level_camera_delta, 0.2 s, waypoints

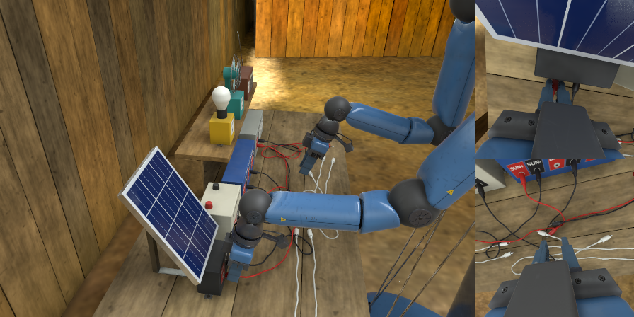R 214 645 1016, -34 94 5, 17 1 99, 28. L -14 719 643, -22 97 4, 16 0 99, 12. Base. Camera 769, 0 51 86, 100 1 0

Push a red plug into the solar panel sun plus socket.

R499500500500500500500 L491498501500500501488 B500500500
